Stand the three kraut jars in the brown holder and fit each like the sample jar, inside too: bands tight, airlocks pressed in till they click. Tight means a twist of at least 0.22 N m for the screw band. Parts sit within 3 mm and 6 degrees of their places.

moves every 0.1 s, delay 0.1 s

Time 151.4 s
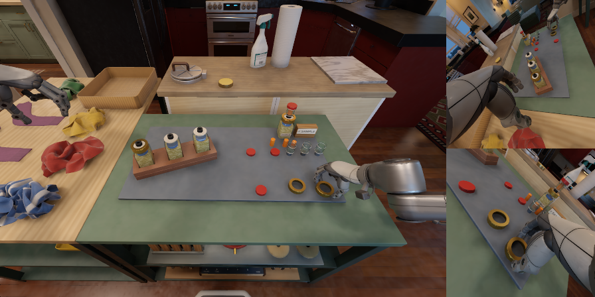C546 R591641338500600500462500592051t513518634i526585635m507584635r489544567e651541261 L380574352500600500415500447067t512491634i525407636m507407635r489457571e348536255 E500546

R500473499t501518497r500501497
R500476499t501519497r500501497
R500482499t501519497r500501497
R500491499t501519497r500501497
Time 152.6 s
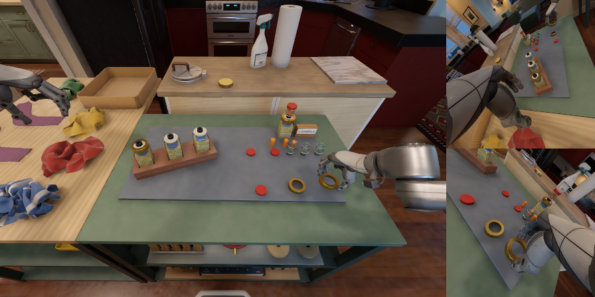C546 R589630338501600500460500592051t513517634i526584635m507584636r489546560e651534259 L380574352500600500415500447067t512491634i525407636m507407635r489457571e348536255 E500546

R460490510500490500500t501519497
R452488512500488500500t501519497e487500539
R448488513500487500500t501519497
R447487513500486500500t501519497
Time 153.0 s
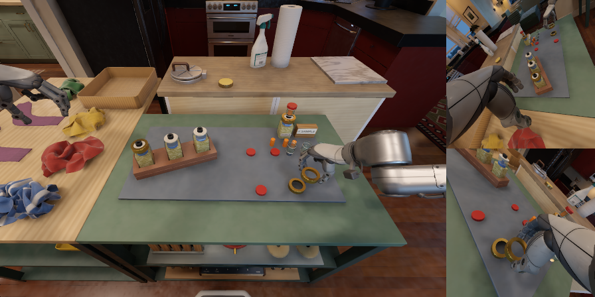C546 R569626344501600500445501583051t513517634i526584635m507584636r489546560e646535275 L380574352500600500415500447067t512491634i525407636m507407635r489457571e348536255 E500546

R447487512500486501500t501519497
R448487513501487501500t501519497
R448487513501487500500t501519497
R448487513500487500500t501519497e465490544
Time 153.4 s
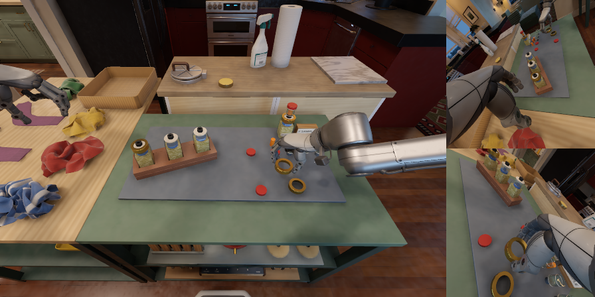C546 R549621349501600500431500572051t513517634i526584635m507584636r489546560e639535289 L380574352500600500415500447067t512491634i525407636m507407635r489457571e348536255 E500546

R447487513500487501500t501519497e462487542
R448487513501487501500t501519497e459487539
R448487513501487501500t501519497
R448487512500487500500t501519497
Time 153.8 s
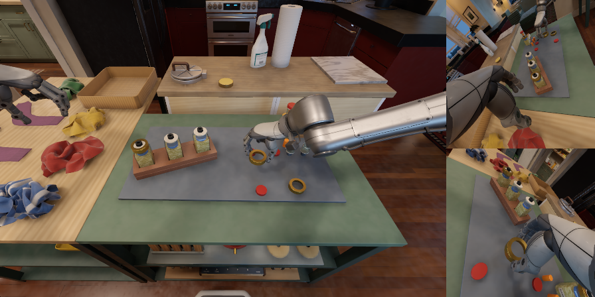C546 R524616355500600500417501556051t513517634i526584635m507584636r489546560e619528309 L380574351500600500415500447067t512491634i525407636m507407635r489457571e348536255 E500546

R449487512500488500500t501519497
R448487513501488501500t501519497m500490497
R448487513501487501500t501519497e442475523
R449487513501487500500t501519497
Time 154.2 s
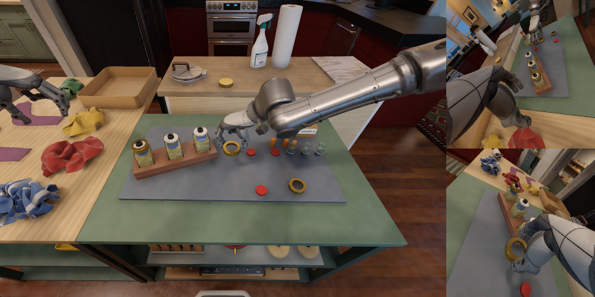C546 R502611361501600499408501539051t513517634i526584635m507583635r489546560e597519321 L380574351500600500415500447067t512491634i525407636m507407635r489457571e348536255 E500546

R449486514501487500500t501519497
R449487513501487500500t501519497
R448487512501487501500t501520497
R449489512500487501500t501520497
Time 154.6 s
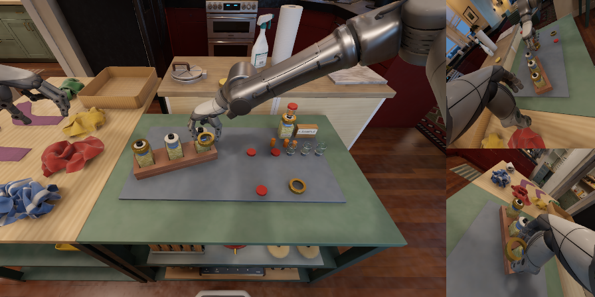C546 R480606367501600500402501521051t513517634i526584635m507583635r489546560e576517327 L381575351500600500415500447067t512491634i525407636m507407635r489457571e349536255 E500546

R449490513500487500500t501520497
R451495512500488500500t502520497e453534512
R455499510501489501500t502520497e453531508
R466502507501491501500t502520497e461525504
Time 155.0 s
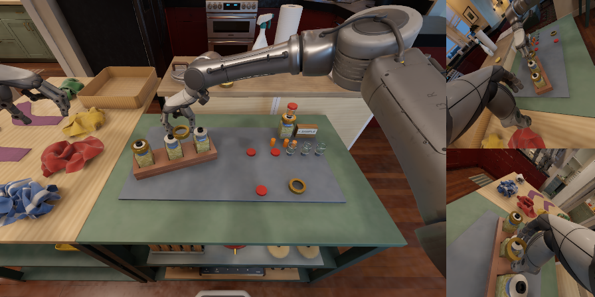C546 R459604373501600499400501503051t513517634i526584635m507583635r489546560e558531332 L381574351500600500415500447067t512491634i525407636m507407635r489457571e349536254 E500546

R478503504501494501500t502520497e471519502
R491502502t502520497e484511501
R498500500t502520497e492506501
Rt502520497e498504500
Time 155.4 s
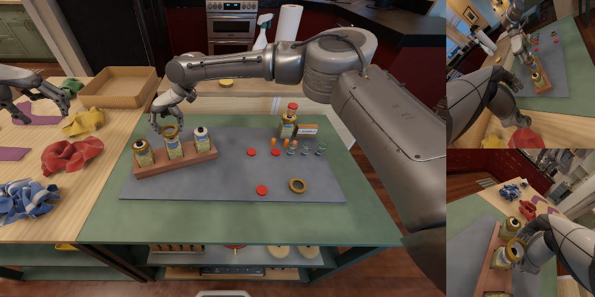C546 R453605374500600500400500498051t513517634i526584635m507583635r489546560e551535332 L381574351500600500415500447067t512491634i525407636m507407635r489457571e349536254 E500546

Rt502520497
Rt502520497
Rt502520497
R502503499t502520497
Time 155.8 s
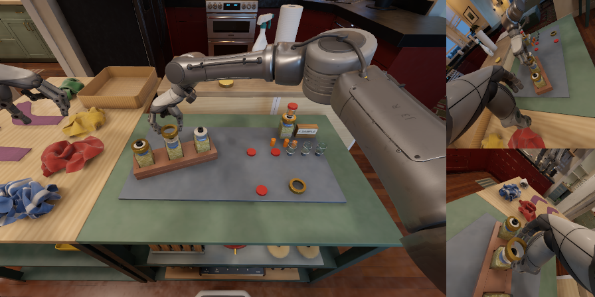C546 R453605374500600500400500498051t513517634i526584635m507583635r489546560e551535333 L381574351500600500415500447067t512491634i525407636m507407635r489457571e349536254 E500546

R502508499t502520497
R501512498t502520497
R501512498t502520497
R501511499t502520497
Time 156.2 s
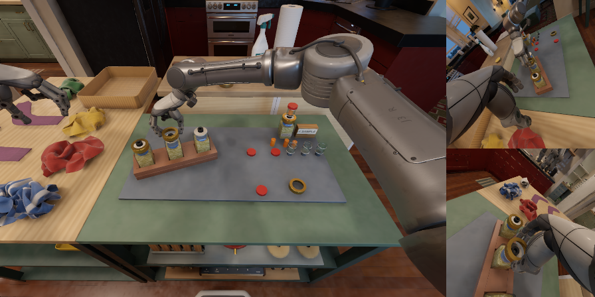C546 R453610374500600500400500498051t513517634i526584635m507583635r489546560e551538333 L381574351500600500415500447067t512491634i525407636m507407635r489457571e349536254 E500546

R501509499t502520497
R501505498t502520497
Rt502520497
Rt502520497
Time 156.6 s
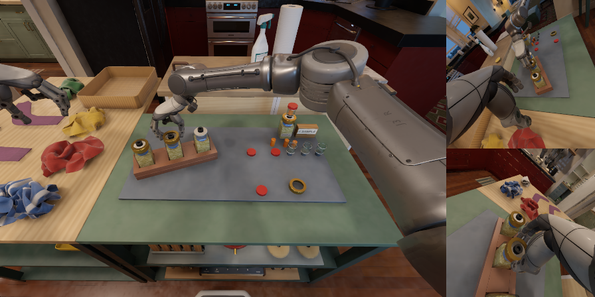C546 R453613374500600500400500498051t513517634i526584635m507583635r489546560e551540333 L381574351500600500415500447067t512491634i525407636m507407635r489457571e349536254 E500546

Rt502520497
R502500499500502500500t502520497
R502500499500513500500t502520497e498483498
R501500499500524500500t502520497
R501500498500525500500t502520497
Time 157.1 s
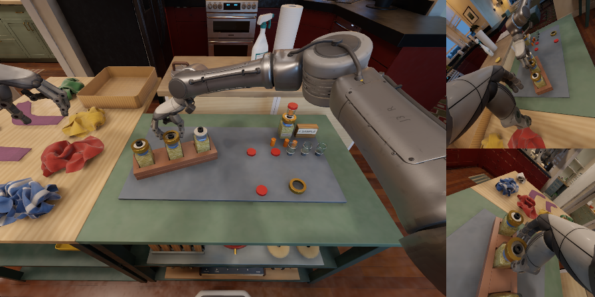C546 R453613374500600500401500515051t513517634i526584635m507583635r489546560e550532332 L381574351500600500415500447067t512491634i525407636m507407635r489457571e348536254 E500546

R501500498501520500500t502520497
R501500498501517500500t502520497e475463487
R501500498501517500500t502520497
R502499499500517500500t502520497e468469483
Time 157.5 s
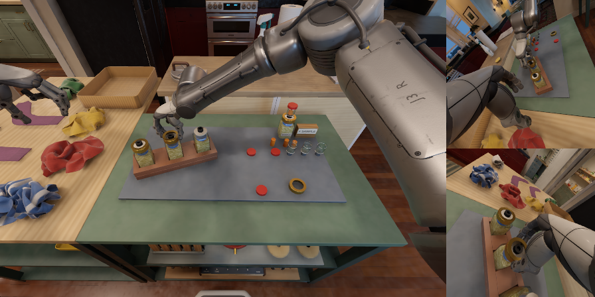C546 R453613374500600500409500541051t513517634i526584635m507583635r489546560e541515326 L381574351500600500415500447067t512491634i525407636m507407635r489457571e348536255 E500546

R502500497500518500500t502520497m500491498
R502501497500529500500t502520496
R503500498500542501500t502520496e513523511
R502500498500549501500t502520497
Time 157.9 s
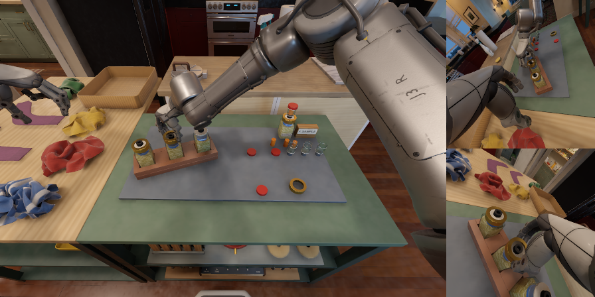C546 R453613374500600499433501574051t513517634i526584636m507584635r489546560e543517327 L381574351500600500415500447067t512491634i525407636m507407635r489457571e348536255 E500546

R500500497501550500500t502519497e470504495
R500500497500550499500t502519497
R500499497500550499500t502520497e452503487
R501500497500551499500t502520497
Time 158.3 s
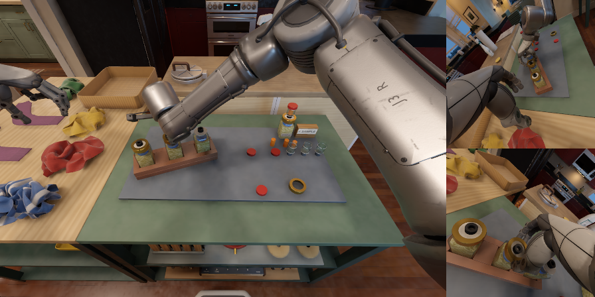C546 R454613374499600500490500600051t513517634i526584636m507584635r489546560e535518326 L381574351500600500415500447067t512491634i525407636m507407635r489457571e349536255 E500546

R500500497500550499500t502520497
R500499497500544499500t502520497e455520486
R500499497500536498500t502516498i498492499m500493499e464523488
R500499497500522499500t501506500i499497500m500497500e480521495
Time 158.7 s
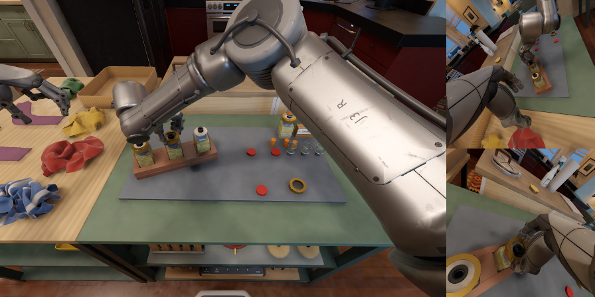C546 R454613374499600500559500581051t513517634i526584636m507583635r489546560e515524320 L381574351500600500415500447067t512491634i525407636m507407635r489457571e349536255 E500546

R501498498499509499500t500499500i501500500m500501500e493518501
R502499498i500501500
Ri500501500
Rt500499500i500501500m500501500
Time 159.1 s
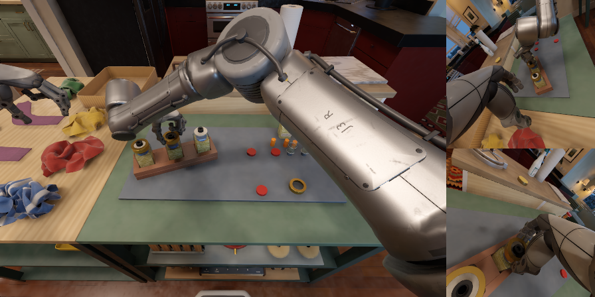C546 R453613373500600500565500576055t513515634i526586636m507585635r489546560e514528320 L381574351500600500415500447067t512491634i525407636m507407635r489457571e349536255 E500546

Rt500498500i500503500m500503500
Rt499494500i500506500m500507500r500499503
Ri499507500m500508500r500499506
Ri499504500m500505500r500499506
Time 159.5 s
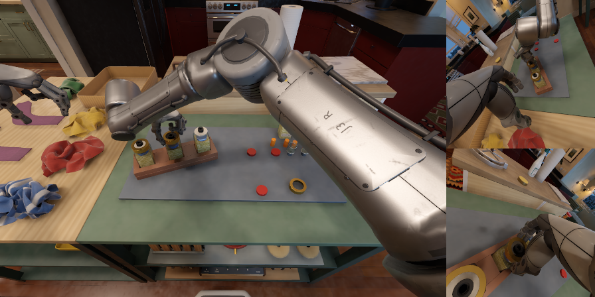C546 R453613373500600499565500576065t512510634i526591636m507592635r489545563e514528320 L381574351500600500415500447067t512491634i525407636m507407635r489457571e349536255 E500546

R502498498m500501500r500499506
Rr500498505
R502499499
hold
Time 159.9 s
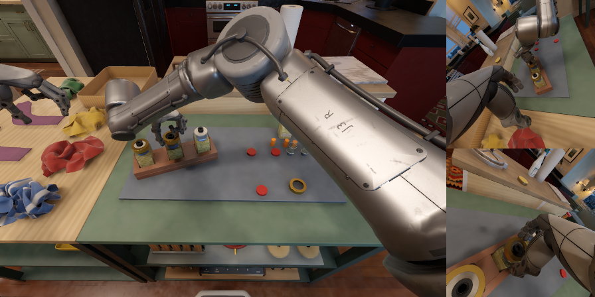C546 R454613373500600499565500576068t512509634i525593636m507593635r489543570e514527320 L381574351500600500415500447067t512491634i525407636m507407635r489457571e349536255 E500546

hold
R501498500500486500500
R501498500501471500500r500500501
R502498501500459501500e534485512
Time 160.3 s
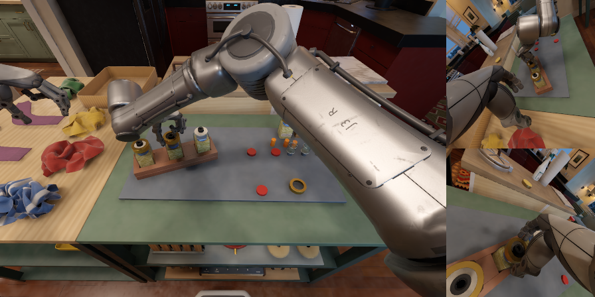C546 R454613374501600500549500587068t512509634i525593636m507593635r489543571e519525322 L381574351500600500415500447067t512491634i525407636m507407635r489457571e349536255 E500546

R501498501500451501500 L502498499500500500500
R501498500500447501500
R500499498499446501500e546499513
R501500498499446501500e541501510
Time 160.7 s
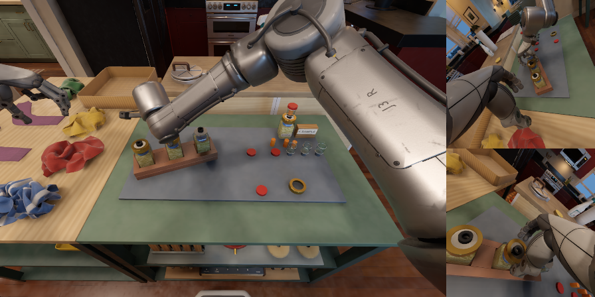C546 R453612374501600500478500598068t512509634i525593636m507593635r489543572e536521327 L381574352500600500415500447067t512491634i525407636m507407635r489457571e349536255 E500546

R501499498500448501500
R501498498500457502500
R501499498499467502500e505494499
R501499498499472501500
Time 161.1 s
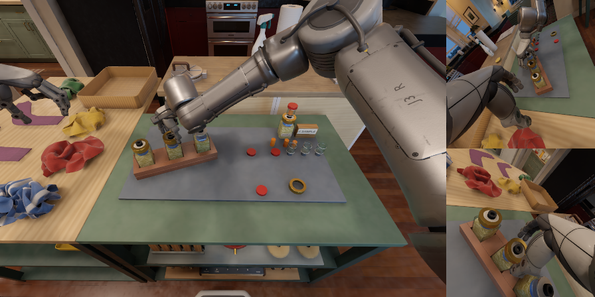C546 R453613374501600500425501566068t512509634i525593636m507593635r489543572e545519329 L381574351500600500415500447067t512491634i525407636m507407635r489457571e348536255 E500546

R500498499500473501500e484486493
R500497499500475501500e498507502
R500498498500477501500
R502500497500477500500e527553517
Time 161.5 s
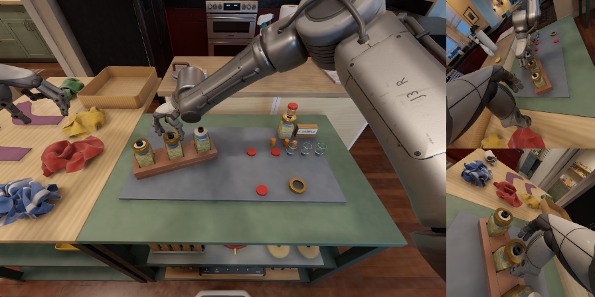C546 R453612374500600500406500535068t512509634i525593636m507593635r489543572e547521329 L381574352500600500415500447067t512491634i525407636m507407635r489457571e349536255 E500546

R503499499500477500500e522560515
R502499499500472499500e509566510
R501499499500461499500
R501500498500455500500
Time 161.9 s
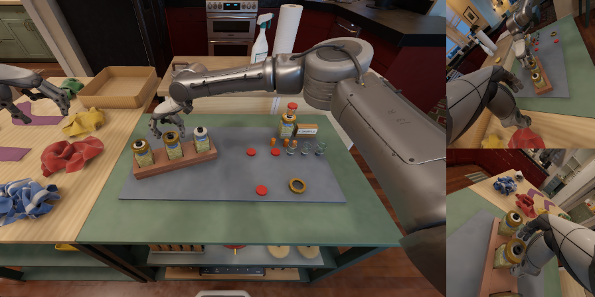C546 R453612374501600501400501501068t512509634i525593636m507593635r489543572e552539333 L381574351500600500415500447067t512491634i525407636m507407635r489457571e348536255 E500546

R501499497499458500500
R501500497499467500500t500502500i500498500m500497500
R501500497500482499500t501506500i500495500m500494500
Rt501509500i500492500m500491500
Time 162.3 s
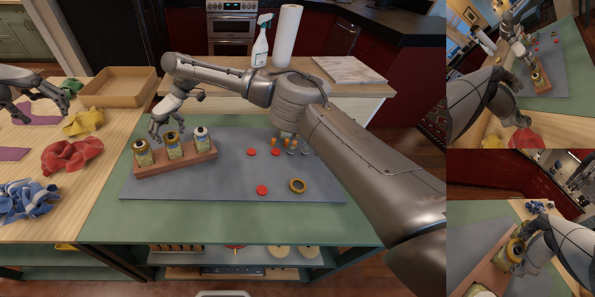C546 R453612373499600500414499448064t512511634i525591636m507590635r489543572e537553331 L381574351500600500415500447067t512491634i525407636m507407635r489457571e349536254 E500546

Rt502511500i500490500m500489500
Rt501506500i500489500m500489500
R501500498t500500499i500496500m500499500
R501500499500506500500t500508499i500498499m500497498r500500498
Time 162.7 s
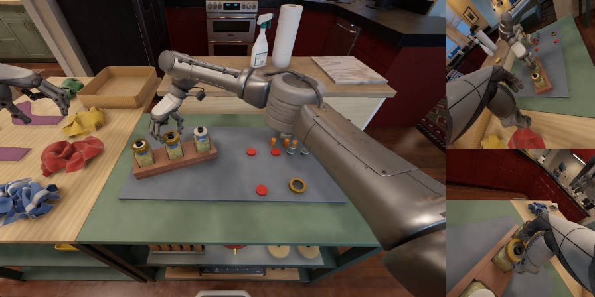C546 R453612373500600500415500448053t513514634i526583636m507583636r489543572e536553331 L381574351500600500415500447067t512491634i525407636m507407635r489457571e349536255 E500546

R502500500500518500500t501517498i499496499m500494498r500500497
R502499500501531500500t502521497i499494498m499492497e535491507
R502499499501540500500t501519497i499492499r500500497e537477506
R501499499501544501500t501519497i499490499m499489498r500500497e528460502
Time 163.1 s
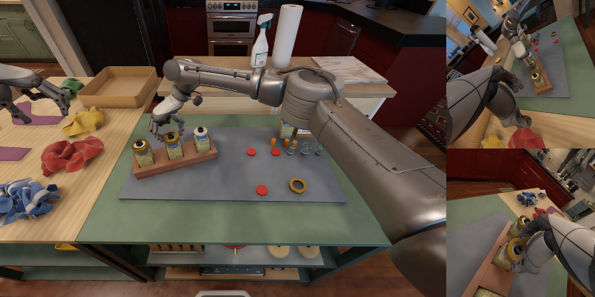C546 R453613374502600500401502485051t513517634i526584635m506584635r489543568e549548333 L381574351500600500415500447067t512491634i525407636m507407635r489457571e348536255 E500546

R501499499500541501500t501519497i499489499r500500497
R501499498500536501500t501519497m500489498r500501497
R502499498500534501500t501519497r500501497
R502500498501536501500t501519497r500501497e502493499
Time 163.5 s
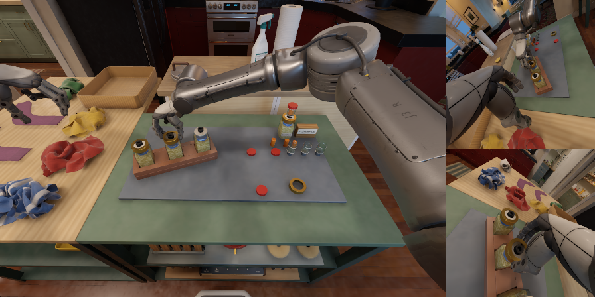C546 R453613374501600499408501539050t513517634i526583635m507583635r489544564e552530332 L381574351500600500415500447067t512491634i525407636m507407635r489457571e349536255 E500546

R502499499501540501500t501520497r500501497e504516503
R502499499501544501500t501520497
R501500499501548500500t501520497r500501498
R500500499500552499500t501520497r500502499e465506497
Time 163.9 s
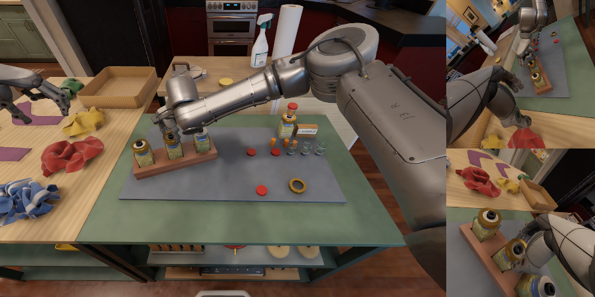C546 R453613374500600499448500585050t513516634i526583635m507583635r489545561e551535333 L381574351500600500415500447067t512491634i525407636m507407635r489457571e348536255 E500546

R501500499500554499500t501520497
R501499499501554499500t501520497
R502499499501553499500t501520497e447506488
R502499499500551498500t501520497
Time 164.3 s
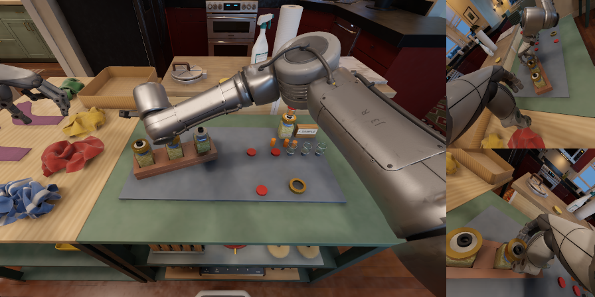C546 R453613374498600499513501599050t513516634i526583635m507582635r489547560e539537331 L381574352500600500415500447067t512491634i525407636m507407635r489457571e349536255 E500546

R502499498500544498500t501520497i499491499
R502499498500532498500t501512499i499495500m500494499e461508486
R502498498500517498500t500502500i500499500m500499500
Rt500499500i500501500m500501500
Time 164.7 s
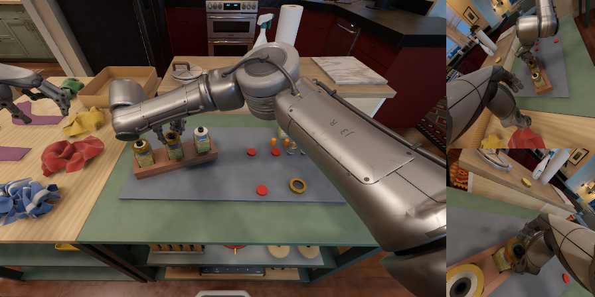C546 R454613374500600499564501577052t513515634i526583636m507583636r489547560e520539325 L381575352500600500415500447067t512491634i525407636m507407635r489457571e349536255 E500546

hold
Ri500501500m500501500
Rt500500499i500502500m500502500
Rt500497500i500504500m500504500
Rt499494500i500508500m500508500r500498504
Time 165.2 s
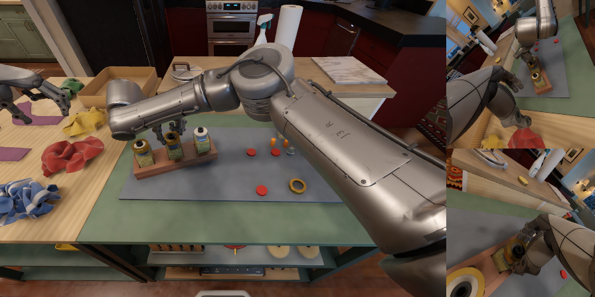C546 R454613374500600499565500576056t512513634i526585636m507585636r489547560e519539325 L381574351500600500415500447067t512491634i525407636m507407635r489457571e349536255 E500546

Rt499494500m500507500r500499505
Rt500498500r500499506
R501499499500494501500r500499506
R501499499500481501500
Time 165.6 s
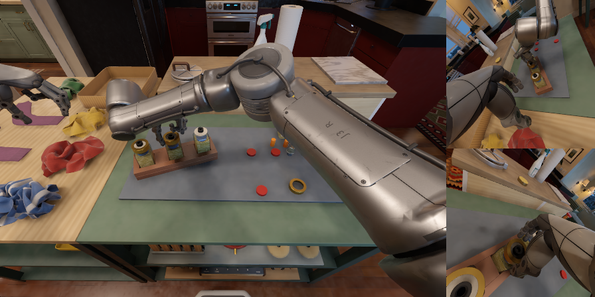C546 R454613374500600499564500577068t512508634i526592636m507592636r489545566e520539325 L381574351500600500415500447067t512491634i525407636m507407635r489457571e349536255 E500546

R501499500500467500500t500501500r500498504e528488509
R501499499500455500500
R501498499500449501500
R501498499500447501500e548496511
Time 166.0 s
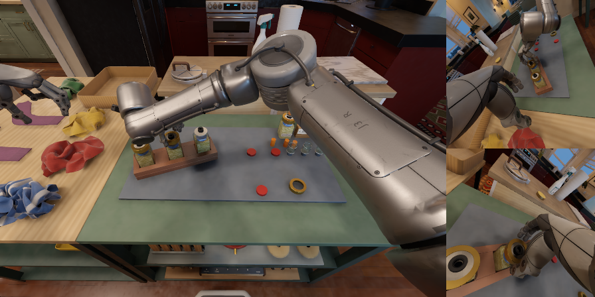C546 R453613374501600500518500598067t512509634i526592636m507592636r489543571e536534330 L381574351500600500415500447067t512491634i525407636m507407635r489457571e349536255 E500546

R501499499500447501500
R501499498499446501500e538501506
R501499498499449502500
R501498499499454502500e517492500
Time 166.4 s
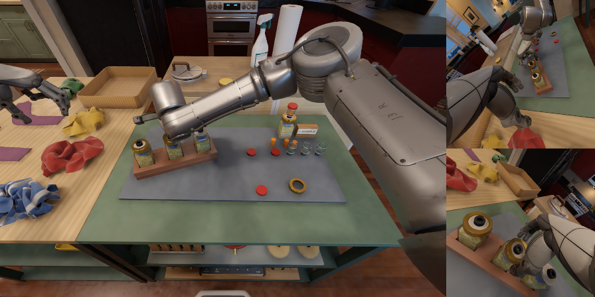C546 R453613374502600500452501588067t512509634i526592636m507592636r489543571e548533332 L381574351500600500415500447067t512491634i525407636m507407635r489457571e349536255 E500546

R501498499499459501500e501483497
R501497500500463501500
R500497500500466502500e501513502
R500498499500468501500e505543507
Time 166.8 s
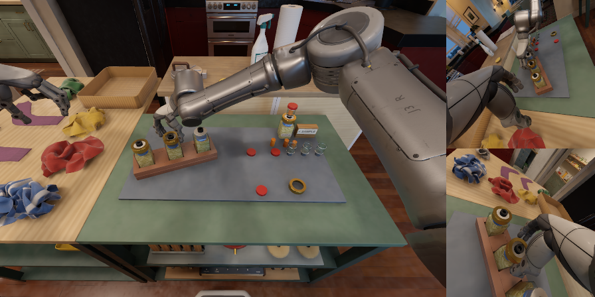C546 R453613374501600500408501539067t512509634i526592636m507592636r489543571e552531332 L381574351500600500415500447067t512491634i525407636m507407635r489457571e349536255 E500546

R501499499500465500500e502562506
R502499499500458500500e485561502 Le500504504
R502499498499455500500
R501499497499458500500
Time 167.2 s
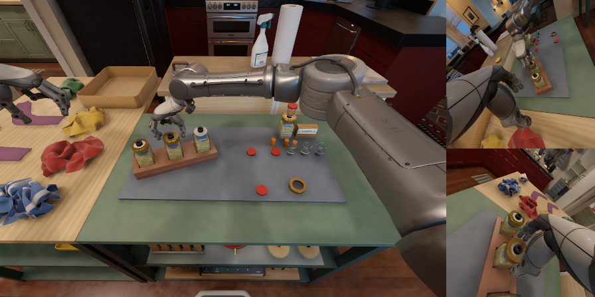C546 R453613374500600501401500485067t512509634i526592636m507592636r489543571e548552333 L381574351500600500415500447067t512491634i525407636m507407635r489457571e348536254 E500546

R500499496499467500500t500503500i500499500m500497500
R501500497499482499500t501506500i500495500m500494500
R502500498500494499500t501509500i500492500m500491500
Rt502510501i500490500m500490500
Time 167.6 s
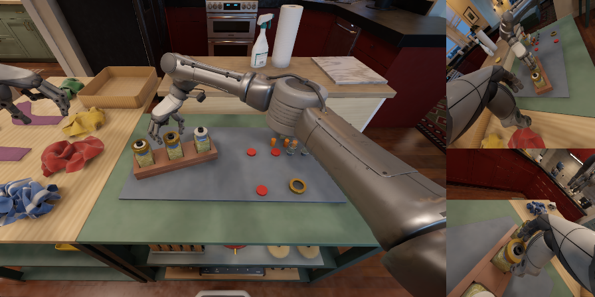C546 R453613373500600500414500448060t512513634i526589636m507588636r489543571e537555331 L381574351500600500415500447067t512491634i525407636m507407635r489457571e349536255 E500546

Rt500499500i500489500m500489500
Rt500501500i499499500m500498500
R501500498500504499500t501509499i499498499m500497498r500501499
R502500500500517499500t502520498i499496499m500496498r500500497
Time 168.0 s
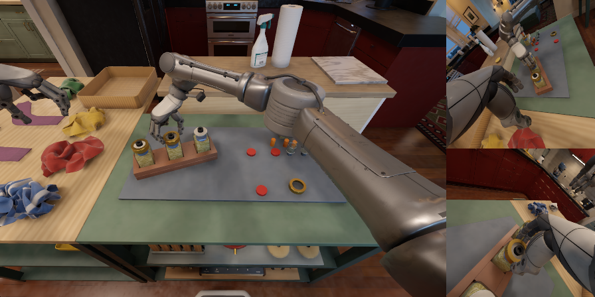C546 R453613373500600500414500449054t512513634i526583636m507582636r489543571e538555331 L381574351500600500415500447067t512491634i525407636m507407635r489457571e349536255 E500546

R503499500500530500500t502521497i499492499m500492498e536492507
R502499500501539501500t501519497i499492499m500491498r500500497
R501499499501544501500t501519496i499489498m499489497r500500497e532469504
R501499499501542501500t501519497r500500497
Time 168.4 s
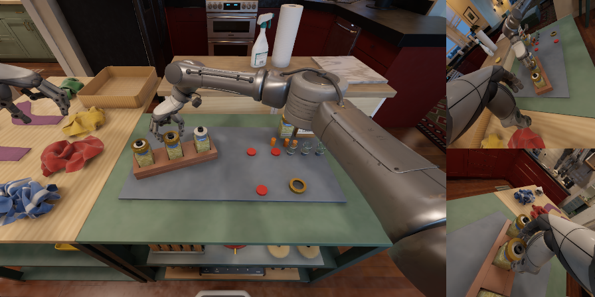C546 R453613374501600500400501491051t513517634i526584636m507584635r489543568e552547333 L381574351500600500415500447067t512491634i525407636m507407635r489457571e348536255 E500546

R502499498500538501500t501519497r500501497e506459498
R502499498500536501500t501520497r500501497
R502499499500537500500t501520497r500501497e496481497
R501499499501540500500t501520497m500490498r500501497
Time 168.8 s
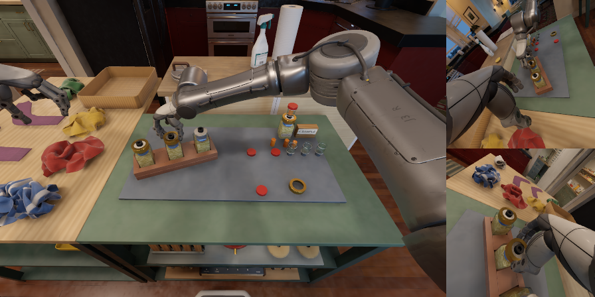C546 R453613374501600499411501546051t513517634i526583635m506583635r489544564e554534333 L381574351500600500415500447067t512491634i525407636m507407635r489457571e349536255 E500546

R501499499501543500500t501520497
R501499499501547500500t501520497r500501498e480507499
R501499499501552500500t501520497r500501499
R501499499501554499500t501520497r500501499e457503494
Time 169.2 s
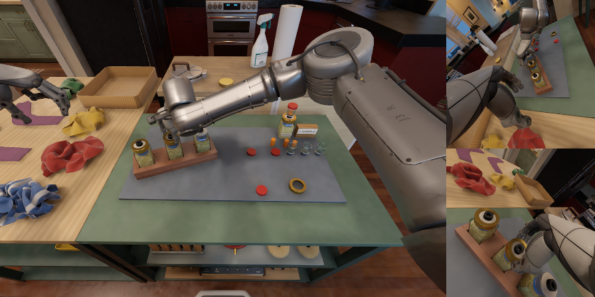C546 R453613374500600499456501590050t513516634i526583635m507583635r489546561e547536332 L381574351500600500415500447067t512491634i525407636m507407635r489457571e348536255 E500546

R501499499501554499500t501520497
R502499499501553499500t501520497
R502499499501551499500t501520497e447512486
R502499499501544498500t501520497
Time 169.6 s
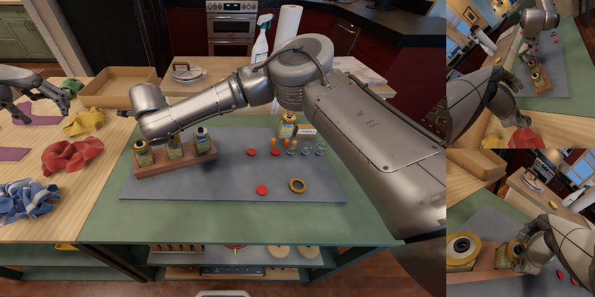C546 R454614374498600499531501595050t513516634i526583635m507582635r489546560e529539329 L381574352500600500415500447067t512491634i525407636m507407635r489457571e349536255 E500546

R501498498501533498500t501512499i499495500m500494499
R502498498500517499500t500502500i500499500m500499500
R502498499t500499500i500501500m500501500
hold
